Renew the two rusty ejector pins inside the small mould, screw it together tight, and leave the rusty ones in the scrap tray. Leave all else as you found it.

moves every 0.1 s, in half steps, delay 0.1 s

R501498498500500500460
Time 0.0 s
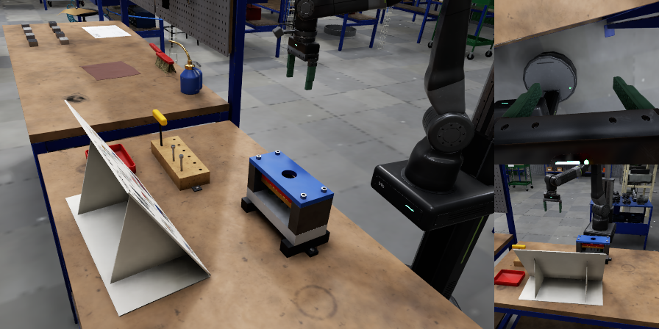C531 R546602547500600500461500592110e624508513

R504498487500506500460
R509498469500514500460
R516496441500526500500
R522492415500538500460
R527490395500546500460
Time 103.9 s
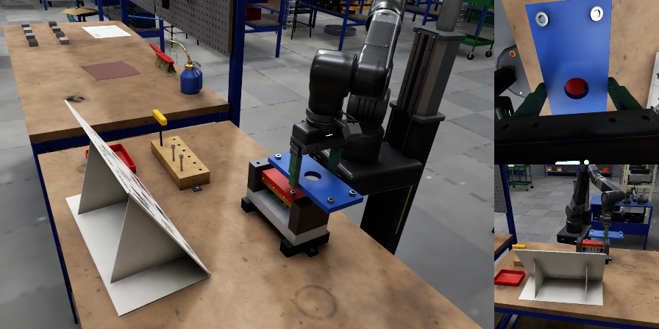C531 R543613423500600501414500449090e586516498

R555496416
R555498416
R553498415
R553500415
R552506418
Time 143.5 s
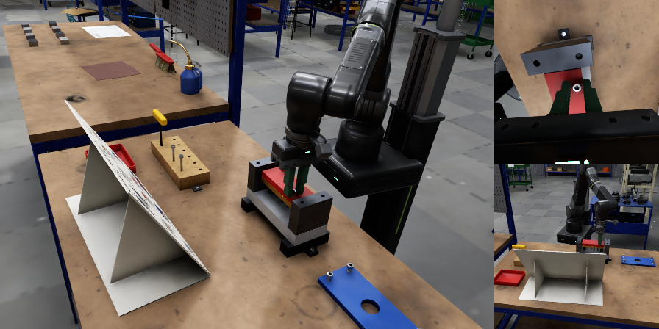C531 R534626430500600500406500466019e580519494

R501500503500622500500
R501498503500622500500
R501498503500622500500
R501498503500622500500
R501498503500622500500
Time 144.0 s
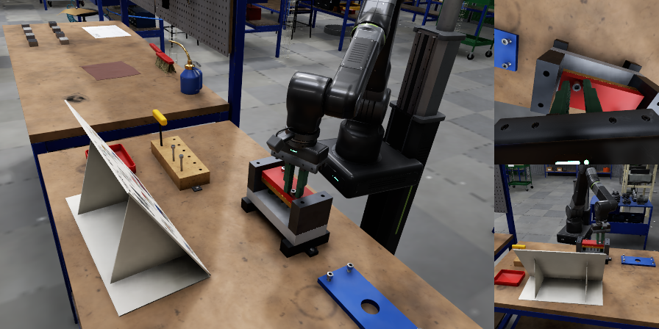C531 R534626430500600500428500570019e580519494

R501498503500622500500
R501498503500622500500
R501498503500622500500
R501498503500622500500
R501500503499622502500
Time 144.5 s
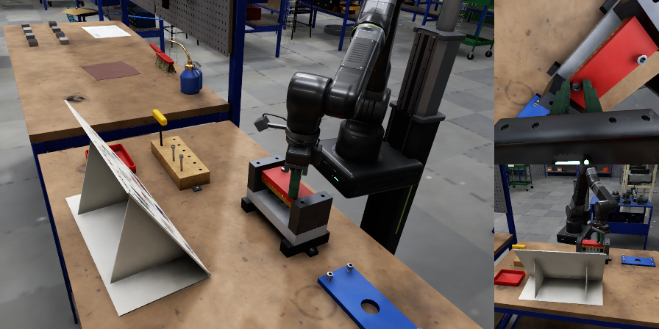C531 R534626430500600500532499595019e580519494

R499500502499622502500
R501498503500614500489
R501498503500574500500
hold
hold
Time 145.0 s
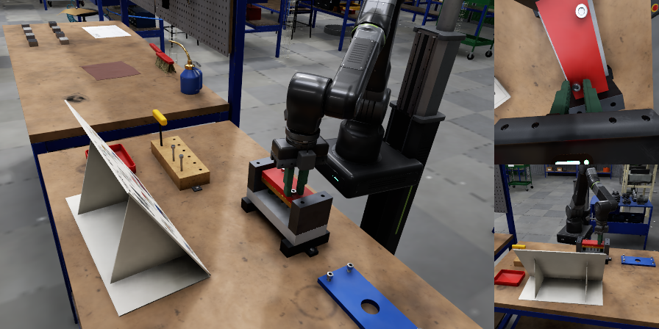C531 R534626430500600501596500526019e580519494

R501498503498500499500
hold
hold
hold
R501498503500450500492
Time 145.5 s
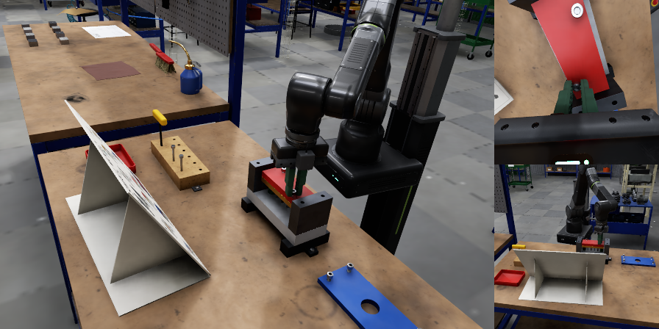C531 R534626430500600500597500524012e580519494

R501498503500400500500
R501498503500380500500
R501498503500378500500
R501498503500378500500
R501498503500378500500
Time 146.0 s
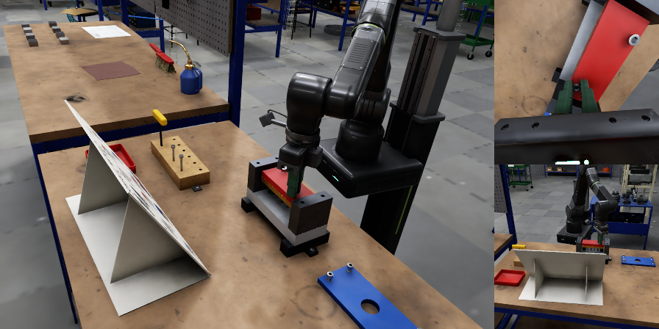C531 R534626430500600500530500596012e580519494

R501498503500378500500
R501498503500378500500
R501498503500378500500
R501498503500378500500
R501498503500378500500
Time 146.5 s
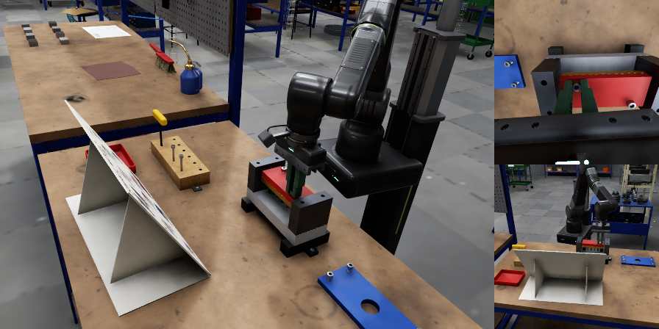C531 R534626430500600500435500576012e580519494

R501498503500378500500
R501498503500378500500
R501498503500378500500
R501498503500378500500
R501498503500378500500
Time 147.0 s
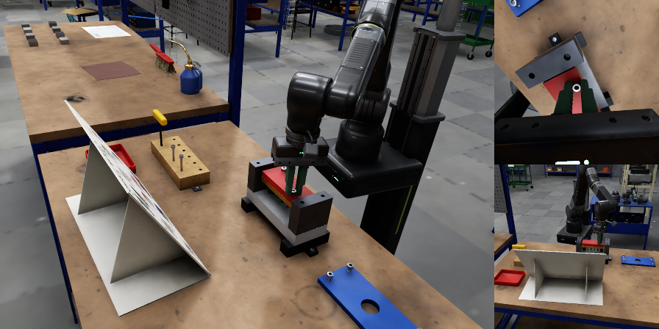C531 R534626430500600500403500474012e580519494

R501498503500378500500
R501498503500378500500
R501498503500378500500
R501498503500376500500
R501498503500376500500
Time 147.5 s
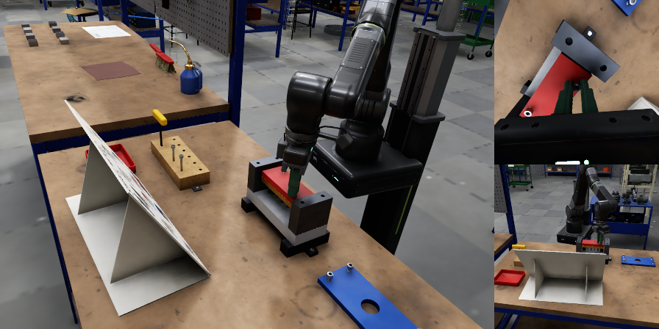C531 R534626430500600500493500400012e580519495

R501498503500386500510
R503498504500428500508
hold
R501498503500496500500
hold
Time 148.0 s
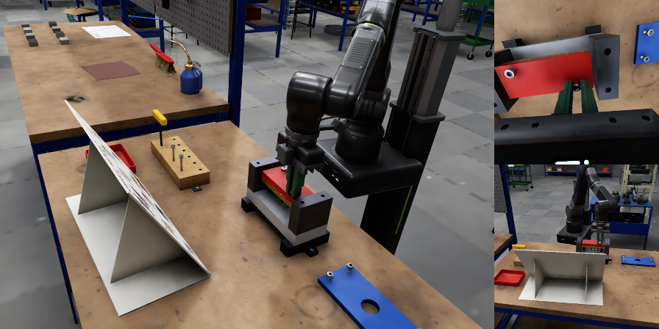C531 R534626430500600500546500411017e580519495

R501498503
R501498503500508500500
R501498503500550500500
R501498503500596500500
R501498503500618500500
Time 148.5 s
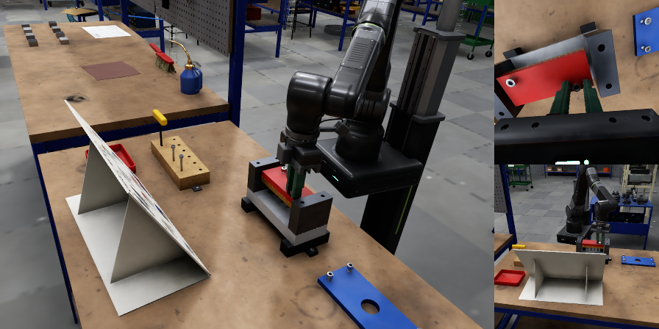C531 R534626430500600500523500403020e580519494

R501498503500622500500
R501498503500622500500
R501498503500622500500
R501498503500622500500
R501500503500622500500
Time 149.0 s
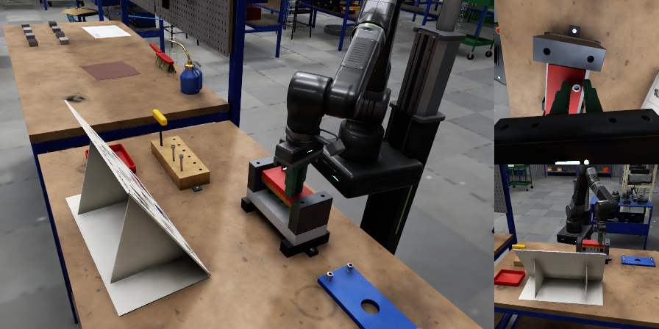C531 R534626430500600500416500446020e580519494

R501500503500622500500
R500498504500622500500
R500498504500622500500
R501498503500622500500
R501498503500622500500
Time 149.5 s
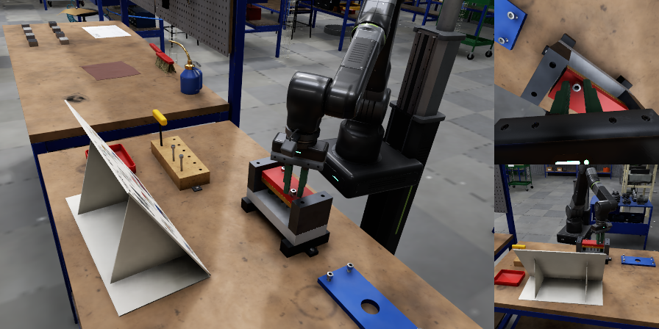C531 R534626430500600500409500542020e580519494

R501498503500622500500
R501498503500622500500
R501498503500622500500
R501498503499622502500
R501500503499622502500
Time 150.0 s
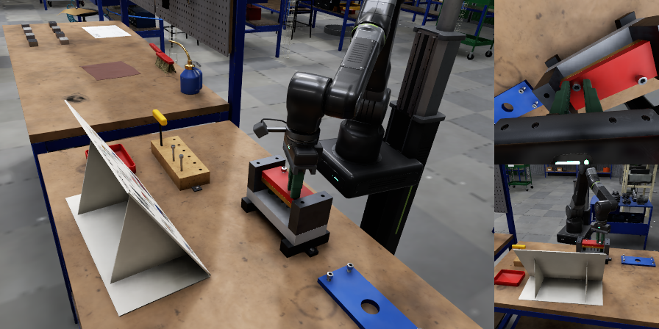C531 R534626430500600501510499599020e580519494

R501498503498622499500
R501498503498622499500
R499498502500622500500
R501500503500614500488
R501498503500574500500
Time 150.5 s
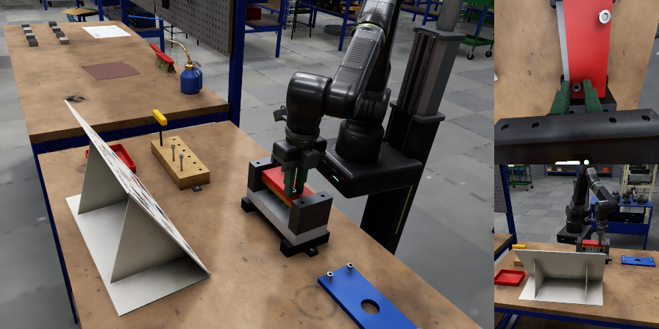C531 R534626430500600500593500536020e580519494

hold
R501498503
hold
R501498503499500502495
hold
hold
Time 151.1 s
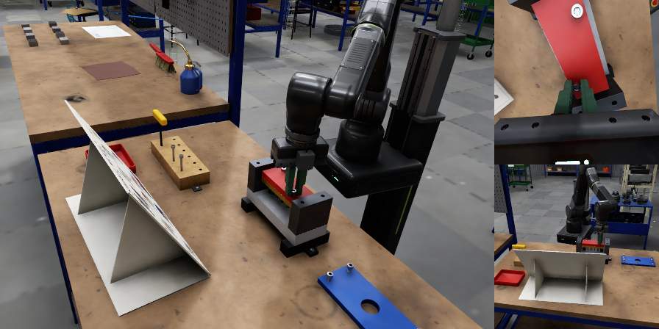C531 R534626430500600500597500524012e580519494

R501498503500450500500
R501498503500400500500
R501498503500380500500
R501496503500378500500
R501496503500378500500
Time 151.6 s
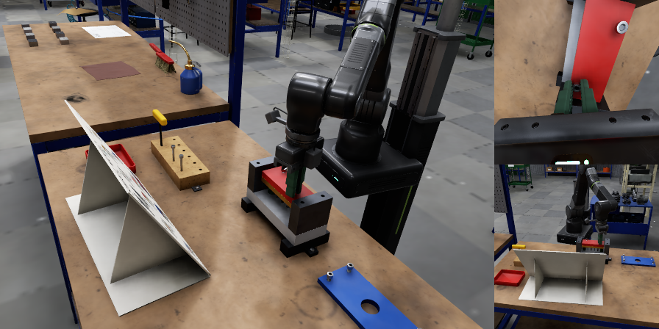C531 R534626430500600500560500580012e580519494

R501496503500378500500
R501496503500378500500
R501496503500378500500
R501496503500378500500
R501496503500378500500
